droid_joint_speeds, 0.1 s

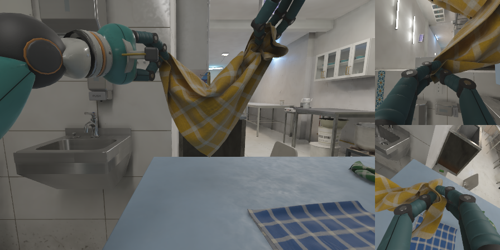R joints 89 58 -46 99 57 -79 112, 625 -166 1236, 81 12 -58, 39 -84 37, 0, tips 0 -9 146, 12 4 148, -12 5 147. L joints 42 15 -11 112 16 -40 4, 606 59 1189, 87 -46 17, 20 4 -98, 0, tips 0 1 144, 12 -1 147, -12 -4 147. Torso joints 488. Base. Head 0 9. Camera 201 0 1105, 99 0 -15, 0 -100 0

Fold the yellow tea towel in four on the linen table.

[-0.10, 0.02, 0.01, 0.00, 0.04, 0.15, -0.15, 1.00, 0.000, 0.000, 0.000, 0.000, 0.000, 0.000, 0.000, 0.000, 0.000, 0.25, -0.01, 0.22, 0.12, 0.25, -0.63, 0.22, 1.00, 0.000, 0.000, 0.000, 0.000, 0.000, 0.000, 0.000, 0.000, 0.000, -0.001, 0.000, 0.000, 0.00, 0.00, 0.00]
